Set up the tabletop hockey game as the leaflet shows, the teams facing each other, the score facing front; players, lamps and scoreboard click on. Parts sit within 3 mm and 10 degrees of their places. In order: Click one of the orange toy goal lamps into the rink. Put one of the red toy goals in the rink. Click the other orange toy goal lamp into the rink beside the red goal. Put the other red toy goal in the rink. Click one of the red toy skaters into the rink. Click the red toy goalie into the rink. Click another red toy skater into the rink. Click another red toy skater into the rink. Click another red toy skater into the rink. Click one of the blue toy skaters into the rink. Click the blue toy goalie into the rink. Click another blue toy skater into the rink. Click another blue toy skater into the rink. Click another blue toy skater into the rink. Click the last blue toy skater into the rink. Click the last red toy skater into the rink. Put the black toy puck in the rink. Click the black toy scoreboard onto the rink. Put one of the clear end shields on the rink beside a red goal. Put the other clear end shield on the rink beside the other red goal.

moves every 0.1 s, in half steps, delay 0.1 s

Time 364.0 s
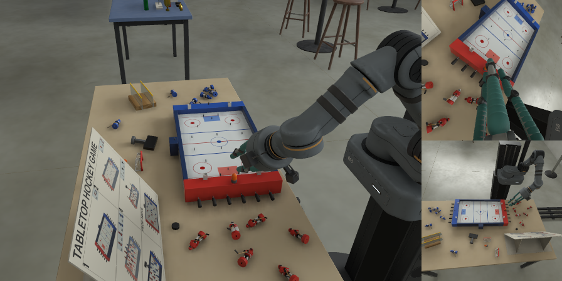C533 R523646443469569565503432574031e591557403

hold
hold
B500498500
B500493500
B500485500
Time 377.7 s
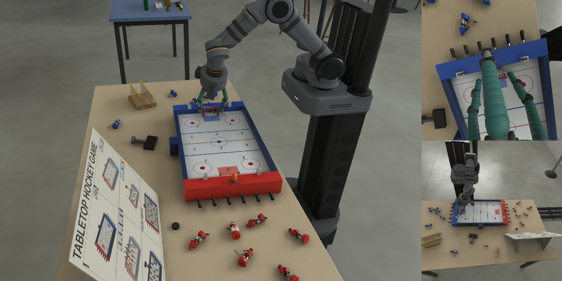C533 R502668566493592539579481558088e554564540

R501464484500498500460
R495458476500490503460
R490460473501482504460
R480466470501474504460
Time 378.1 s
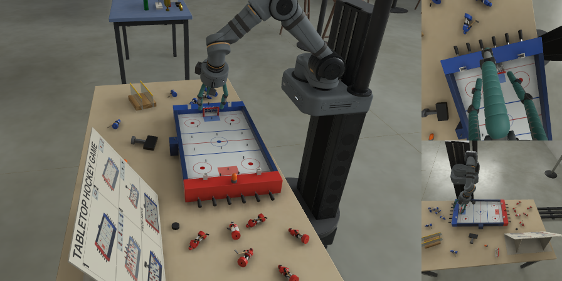C533 R502662563491592539577482561082e558561539

R473474470500470507460
R467482470500466507462
R465486467500464507500
R463490465502464509500
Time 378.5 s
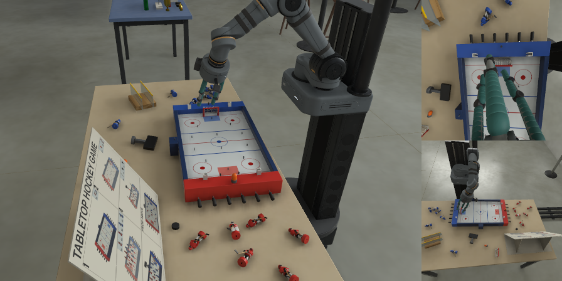C533 R496656556479591536563484576047e562558537

R463492465502466509500
R462494466499466508500
R461496465499464508500
R462498466502464509500
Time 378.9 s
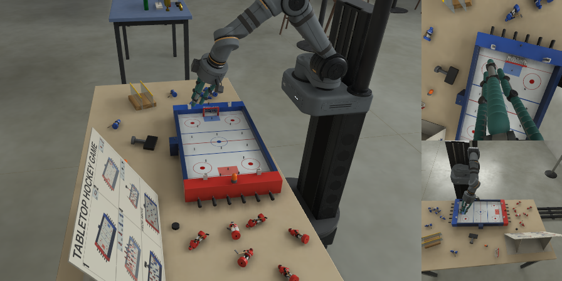C533 R488654549465589529541486590027e564558536

R462498466502464509500
R461498465499464508500
R462500466499466508500
R462502466499466508500
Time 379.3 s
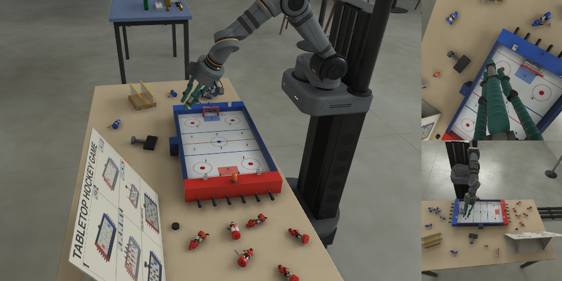C533 R479653541453586519516487598027e563558536

R462502463499464508500
R462502463500464507500
R463504465500464507500
R463506465499464508500
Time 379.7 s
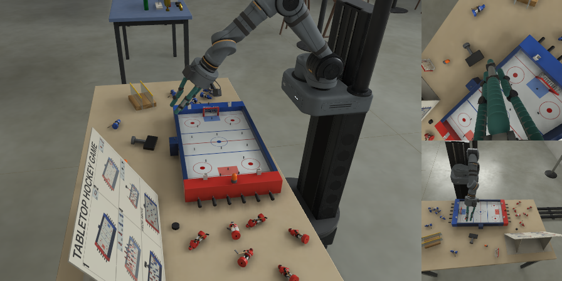C533 R470654534444583506490487599027e559558537

R462504463499464508500
R462504463499464508500
R462508466499464508500
R463508468499464508500
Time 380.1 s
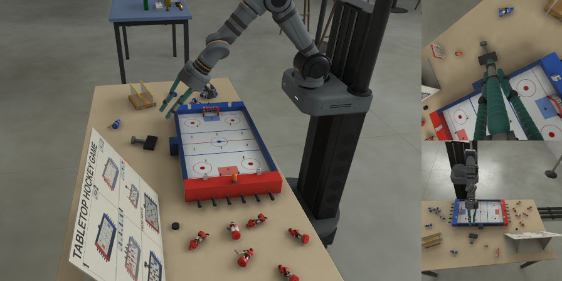C533 R462654526440579491465484592027e550556540

R466508465499464508500
R468510464499464508500
R468512464500464507500
R466510465499462506500
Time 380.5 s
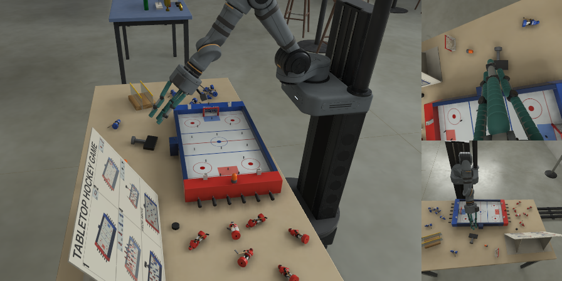C533 R454656519439576476444480580027e537556546

R466510465498462507500
R466512468498464507500
R466514465499464508500
R466514465499464508500
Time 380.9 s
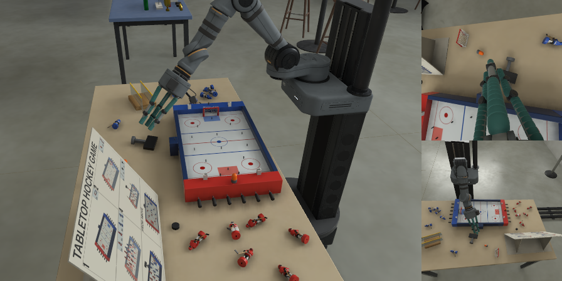C533 R446658511444573460425476562027e525560553

R466514465499464508500
R467516467499464508500
R469518468499464508500
R470522467500464507500
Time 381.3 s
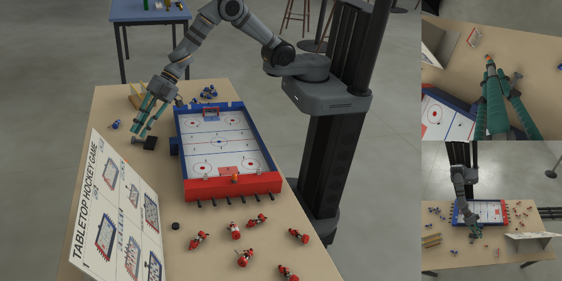C533 R439662504452570446413471539027e514569557

R472524469500466507500
R474528472499468508500
R476530478499470508500
R481526484499478506500
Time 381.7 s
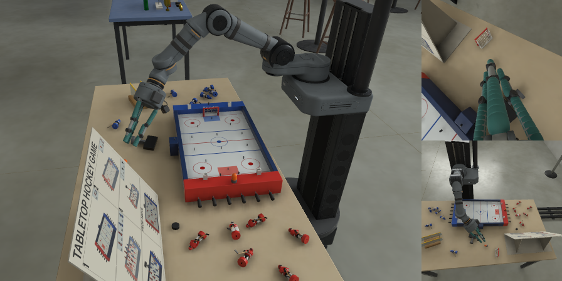C533 R433667497465568436407466515027e505582558

R487518490501486504500
R495508494
hold
R499500498
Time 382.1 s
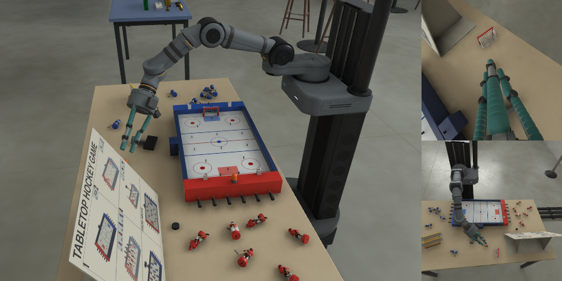C533 R431671495471567432407463503027e501591558

hold
R499502498
R498510497498498501500
R496520495
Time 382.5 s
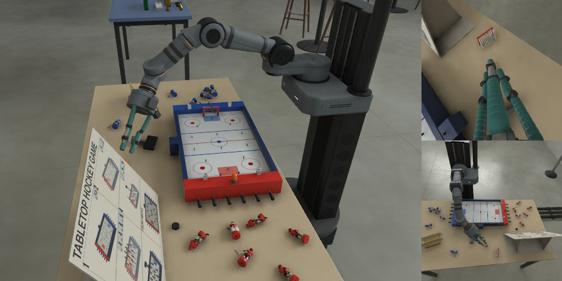C533 R430672494471567432407463503027e501591558

R494528492
R493530490500498500500
R494526489
R496520491
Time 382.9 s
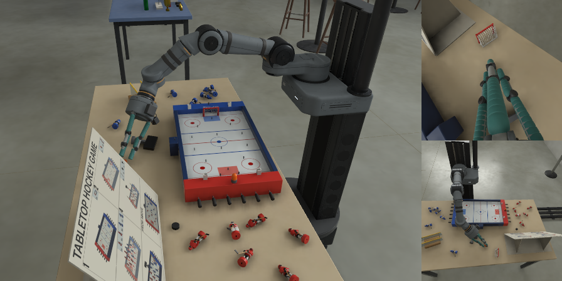C533 R429678493472567431407463502027e499597557

R497514492
R498508497500502500488
R496504498
hold
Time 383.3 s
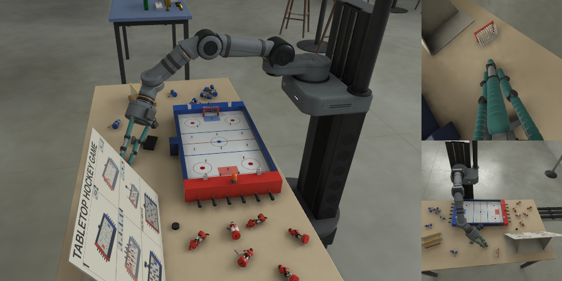C533 R429680491472567431407463502025e499601556

hold
hold
R500500500500500500491
hold
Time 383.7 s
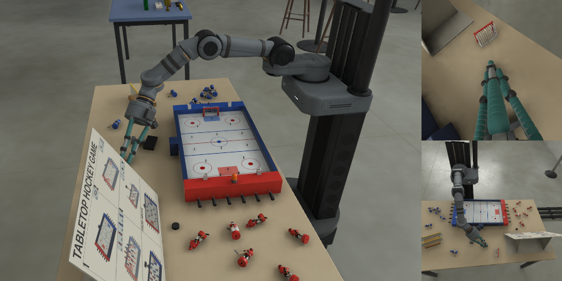C533 R428680491471567431407463502021e499601555

hold
hold
R500486500
R500470500
R503466500
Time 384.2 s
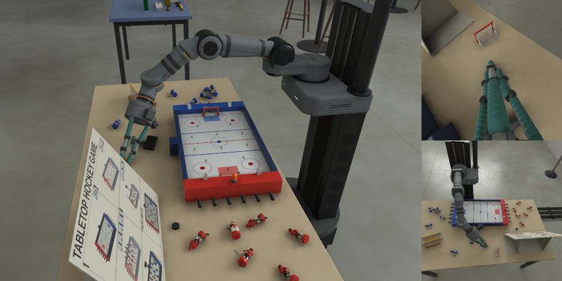C533 R428679491471567431407463502020e499601555

R502472499
R500486500
hold
R500500500
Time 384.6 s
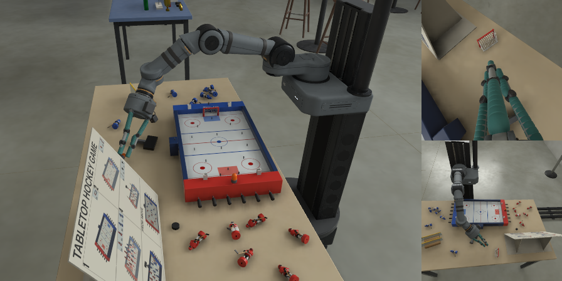C533 R428674491471567431407463502020e500596556

hold
R500498500
R503486508500510500500
R509474516500522497500
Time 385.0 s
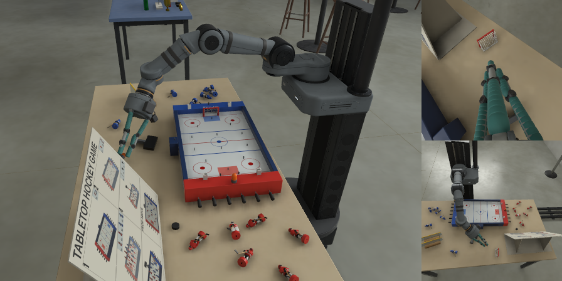C533 R428673491471567431407463503020e500596556

R514468522504530495500
R516468525505534494500
R518474527504534492500
R520478530504534492500
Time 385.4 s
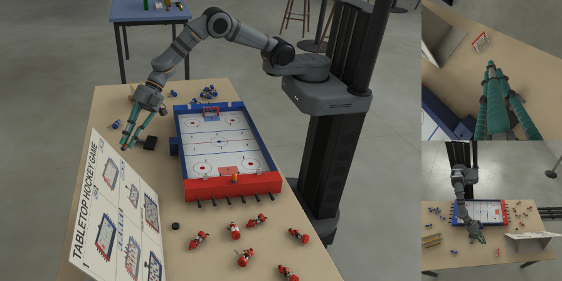C533 R431666496458569441409466525020e506582555

R521480532505536494500
R524484532505536494500
R525486534505536494500
R525488536505536494500
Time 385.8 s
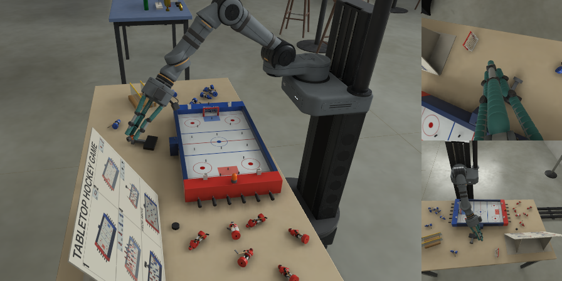C533 R436662503447572455417469547020e515570553

R526490538505536494500
R526492538504536495500
R527492535504536495500
R527490535505538494500
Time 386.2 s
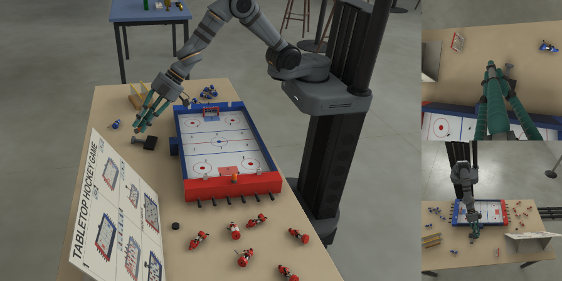C533 R441660511441576471431472566020e524563547

R526490538505538494500
R525490539505538494500
R523490538505538494500e552508463
R523490538505538496500e549512465
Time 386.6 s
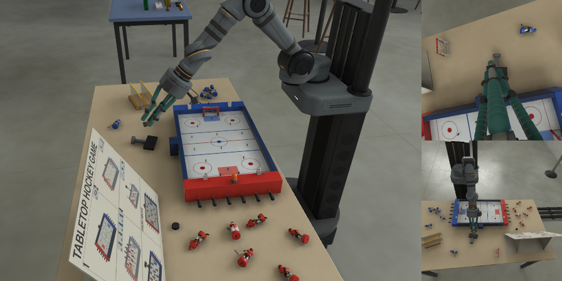C533 R448657519440579490450473582020e534560540

R526490538505538496500e540510473
R523490540506538495500
R523492540505536494500
R523492538504536495500
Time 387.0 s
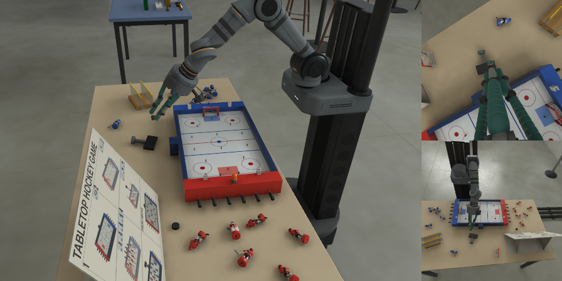C533 R454656528444582508473472592020e543562534

R526492538500536493500
R527494540496534488500
R527496540492530483500
R529498541488528481500
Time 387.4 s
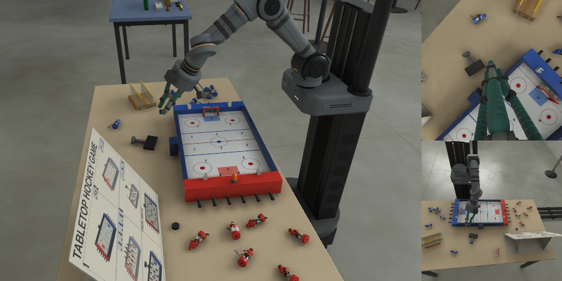C533 R460654536454586520495475597020e544561534

R529498538484526479500
R529498536483524478500
R528498534480520477500
R528500534478520477500
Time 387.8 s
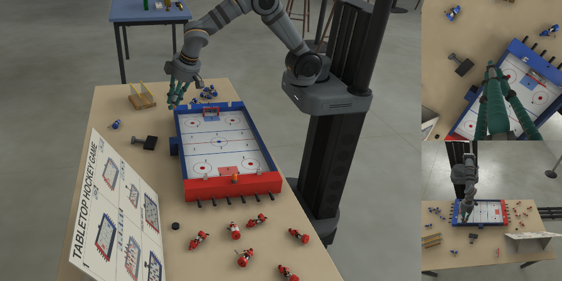C533 R467654544471594517511486598020e542558540

R528500534478520477500
R527500532478520477500
R527500532478520477500
R527500535479518478500
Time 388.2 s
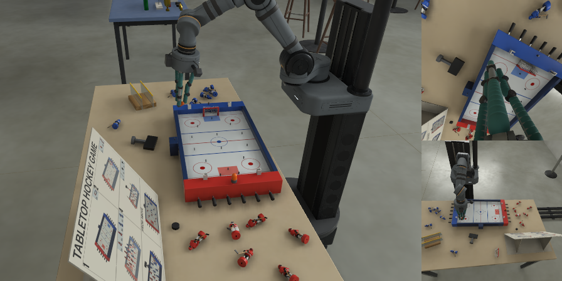C533 R474654551488599504525499597020e538557549

R527500535479518478500
R528500534478520477500
R528500534478520477500
R528500534478520477500
